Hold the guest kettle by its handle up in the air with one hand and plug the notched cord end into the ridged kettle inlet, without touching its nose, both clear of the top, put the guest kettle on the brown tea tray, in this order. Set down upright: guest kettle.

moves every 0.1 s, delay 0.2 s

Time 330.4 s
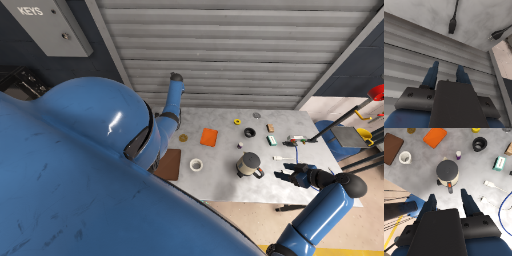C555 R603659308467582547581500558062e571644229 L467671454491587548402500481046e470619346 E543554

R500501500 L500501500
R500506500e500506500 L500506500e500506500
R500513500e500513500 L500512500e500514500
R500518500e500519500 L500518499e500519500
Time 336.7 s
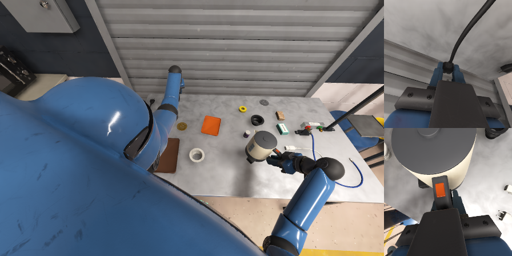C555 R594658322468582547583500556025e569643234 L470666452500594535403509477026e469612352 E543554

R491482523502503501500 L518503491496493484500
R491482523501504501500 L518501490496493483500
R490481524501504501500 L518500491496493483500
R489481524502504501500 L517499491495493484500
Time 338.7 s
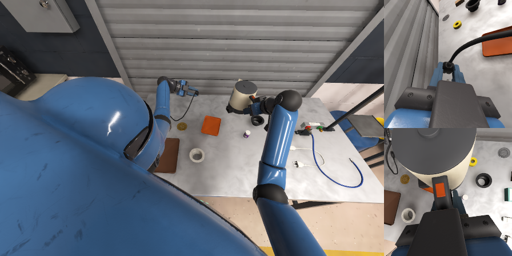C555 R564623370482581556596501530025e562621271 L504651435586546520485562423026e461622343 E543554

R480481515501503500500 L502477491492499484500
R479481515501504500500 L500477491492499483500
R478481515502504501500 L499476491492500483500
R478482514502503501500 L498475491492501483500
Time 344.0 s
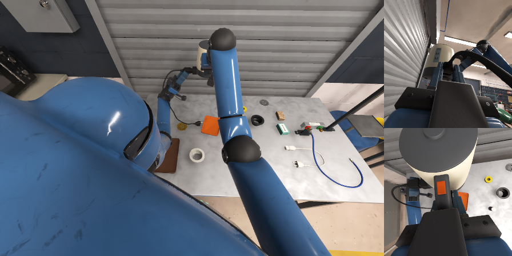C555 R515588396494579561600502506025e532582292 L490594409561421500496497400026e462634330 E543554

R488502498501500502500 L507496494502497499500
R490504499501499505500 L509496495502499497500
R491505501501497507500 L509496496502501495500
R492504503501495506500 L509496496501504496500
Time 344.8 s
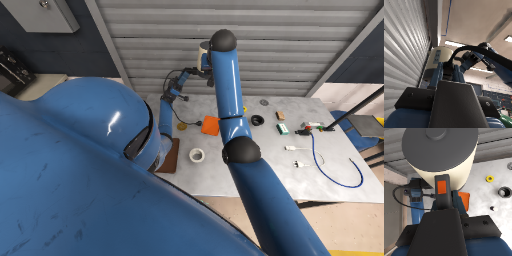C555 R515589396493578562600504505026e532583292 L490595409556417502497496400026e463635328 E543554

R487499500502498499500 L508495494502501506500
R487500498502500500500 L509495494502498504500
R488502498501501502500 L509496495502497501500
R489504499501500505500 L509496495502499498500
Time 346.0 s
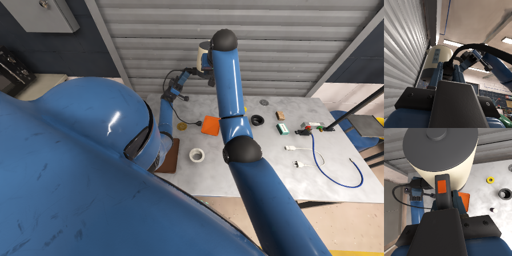C555 R515589397492579561600504508026e532583292 L491594408558418500494496400027e463634329 E543554

hold
hold
R490502501
hold
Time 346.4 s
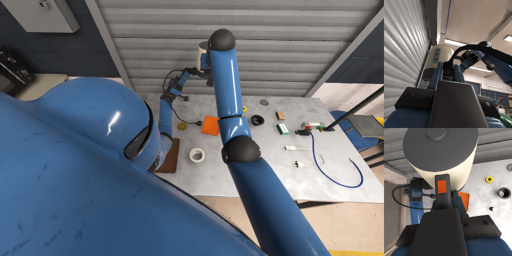C555 R515589396494578562600503506026e531583292 L491594408558419501496496400027e464635328 E543554

hold
R488502500501498503500 L509495494502501500500
R487503500501499504500 L510495494502500499500
R488502501502497502500 L510495495501502502500
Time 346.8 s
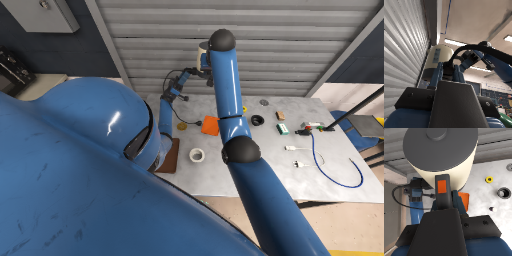C555 R515589396494578562600503506026e531583292 L491594408558419501496496400027e463635328 E543554

R489501502502495501500 L510495495501505505500
R489501503502493501500 L509495494502507504500
R490502504502492502500 L509496494502508501500
R490503504502494504500 L509495494502508498500
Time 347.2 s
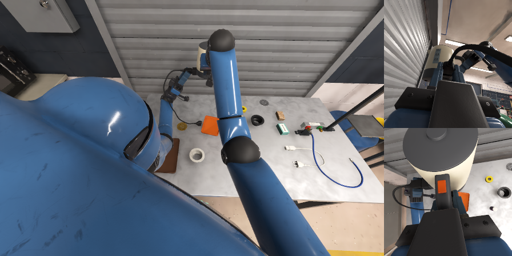C555 R515589396495578562600503505026e531583292 L492594408558419502497495400026e464635328 E543554

R490504503502496506500 L509495494502505496500
R489505501501498506500 L509495494502502496500
R488504499501500505500 L509494494502499498500
R487502498501500502500 L508494494502498502500
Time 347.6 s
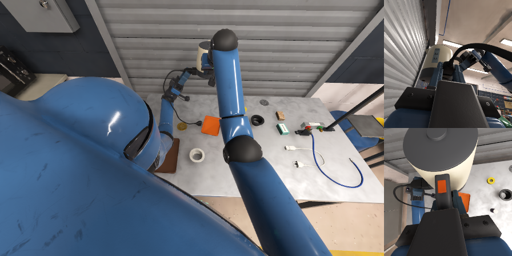C555 R515589397491578562599505509026e533583292 L492594408556417499493496400027e464634329 E543554

R487500499501499500500 L507495494502499505500
R488500500502498499500 L507496495502502506500
R490500502502496498500 L508497495502505507500
R492501504502494499500 L508497495502507505500
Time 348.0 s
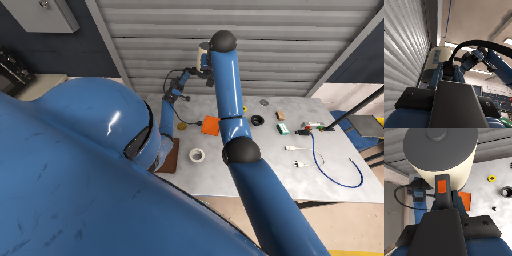C555 R514589396492578562600506505026e531583292 L492594408555417502498496400027e464635327 E543554

R493502504502493501500 L508496495502508502500
R493503503502494504500 L508495494502507498500
R492503502501495505500 L508495494501505496500
R491503500501497503500 L507495494501503498500
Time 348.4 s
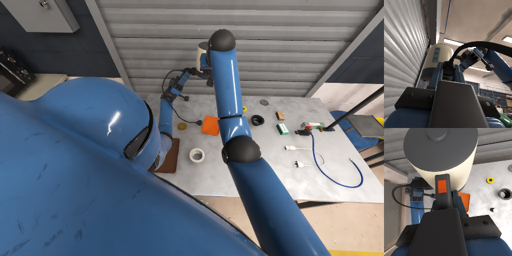C555 R514589397493578562600503508026e532583292 L492594408558419500494496400027e464634329 E543554

R489501499501499502500 L507495494502501501500
L506495494503501502500
hold
hold
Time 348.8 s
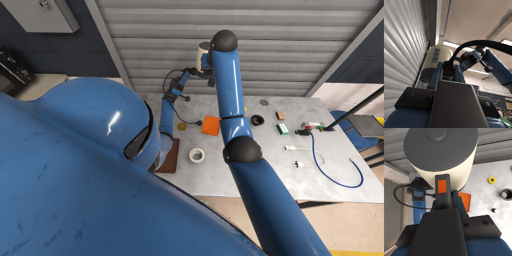C555 R514589397491578562600505508026e532583292 L492594408556417501494495400027e464634328 E543554

L508496495
hold
hold
R492500500501498501500 L505496495502502501500
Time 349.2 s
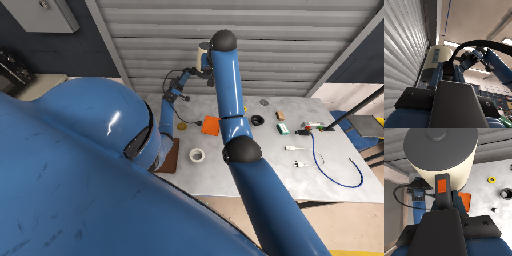C555 R514589397491578562600505507026e532583292 L492594408556417501495496400027e464634328 E543554

R495499500 L503497496501502501500
R498499500501499500500 L501498497501501500500
R500498500 L500499498
R503497500 L500499500500501500500
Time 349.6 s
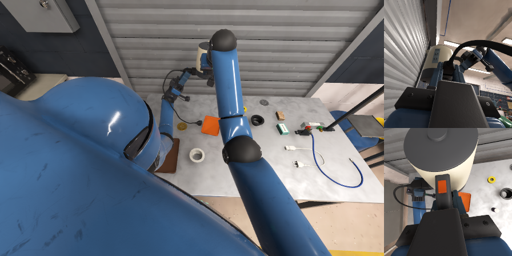C555 R514589397492578562600505507025e532583292 L492594408556417501495496400027e464635328 E543554

R502496500501500499500 L497499500
hold
L497500499
hold
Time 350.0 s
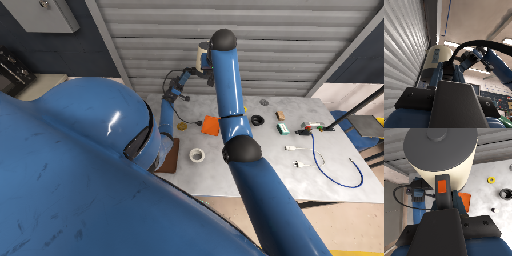C555 R514589397492578562600504507025e532582292 L492594408556417501495496400027e464635328 E543554

hold
L498500499500501499526
hold
R502496498
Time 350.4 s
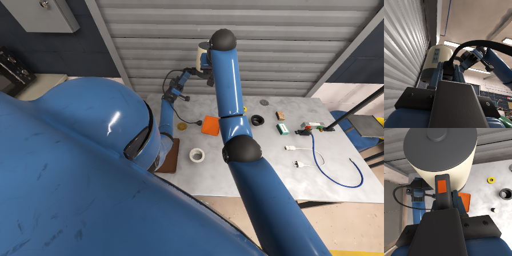C555 R514589397492578562600504507025e532582292 L492594408556417501495496400027e464635328 E543554

hold
hold
hold
hold
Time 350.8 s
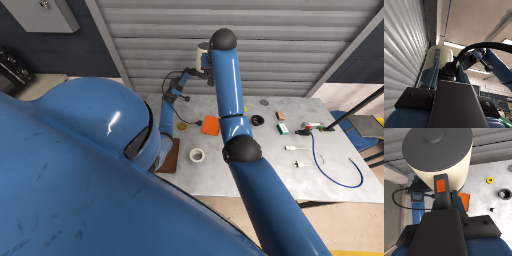C555 R515588397493578562600503507024e532582292 L491594408555417501495496400051e464635328 E543554

hold
L495504499
L485514499
L475515504500498501500
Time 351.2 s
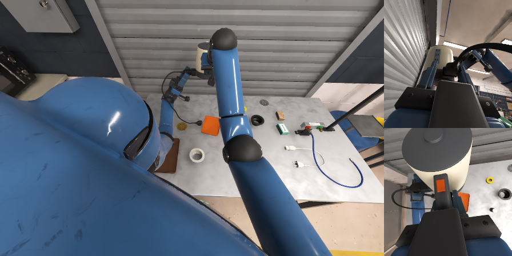C555 R515588397493578562600503507025e532582292 L491595408555417500494496400053e464634329 E543554

L468509512499495502500
R498496495502500501500 L463500519499492502500
R497491488503500500500 L460493523499491502500
R496488481 L460488522499490502500
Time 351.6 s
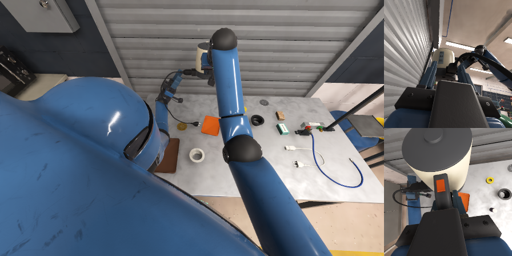C555 R515588397493578562600503507025e532582292 L481600411556417503498495400053e460632331 E543554

R496486478503500500500 L459487518498489502500
R497488481503500500500 L457487513498489503500
R498493490 L455486507498489503500
L465489504498491502500
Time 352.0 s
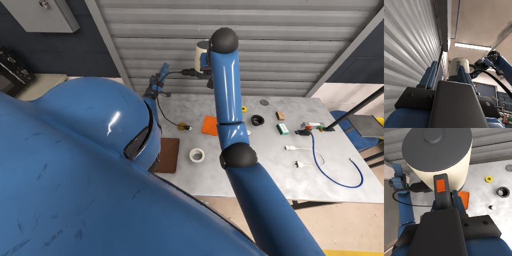C555 R514584390493577564600503508025e531588290 L463596420558419514514493401053e451626337 E543554

L484496501
R500498500502500500500 L497499500
hold
hold
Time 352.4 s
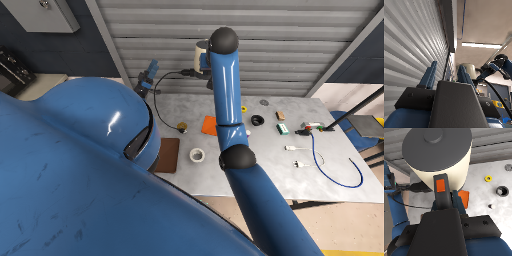C555 R513583388493576564600502508025e530589290 L449592423558422523526491404053e444625336 E543554

hold
hold
B498497503
R500498499 B492490513
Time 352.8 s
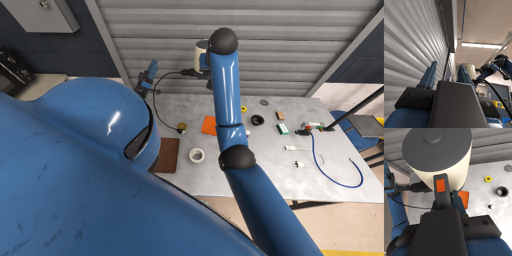C555 R513583388494576565600502508025e530590289 L449592423558422523525491404053e444625336 E543554

B485481525
B478472536
B473464545
B469459552
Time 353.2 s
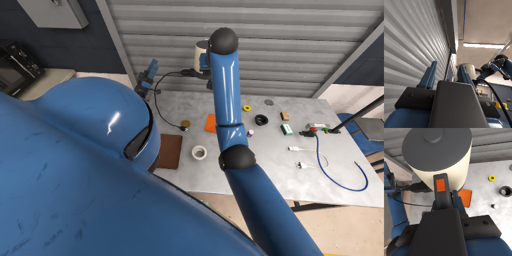C555 R513584387494576564600502508025e530589289 L449593422558422523525491404053e445625336 E543555

B466455558
B466453559
B467454558
B469458554
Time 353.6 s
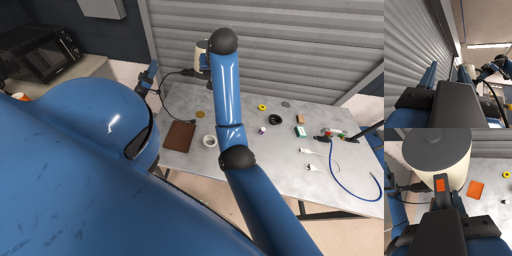C555 R513583388494576565600502508025e531590292 L449592423558422522525491404053e447625341 E543554

B472463548
B477470539
B483478529
B490488517
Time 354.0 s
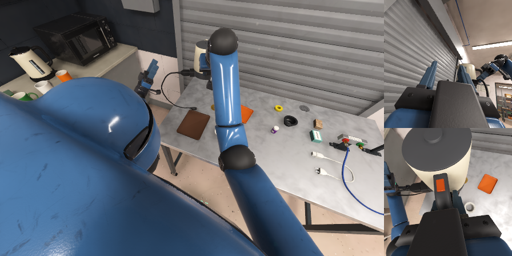C555 R513583388494576565600502508025e531590292 L449592423558422522525491404053e446625340 E543554

hold
hold
hold
hold
